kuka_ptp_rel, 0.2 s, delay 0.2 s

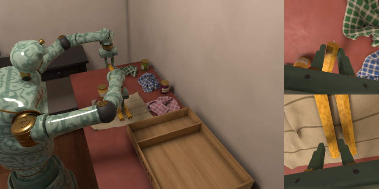R joints 114 14 -97 87 -115 104 -50, 540 -28 52, 1 -1 -100, 100 -2 1, 31. L joints 117 50 -88 82 141 -127 -12, 585 332 133, 0 0 -100, 100 0 0, 27. Torso joints 197. Base. Camera 308 -1020 906, 28 75 -60, 93 -35 -1

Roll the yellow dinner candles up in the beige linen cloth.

R: PTP_REL {A1 2.14, A2 4.82, A3 -0.62, A4 2.14, A5 0.99, A6 0.98, A7 -3.86}
L: PTP_REL {A1 -0.04, A2 0.08, A3 0.03, A4 0.00, A5 -0.02, A6 0.02, A7 -0.09}
L: GRIP(21.0)
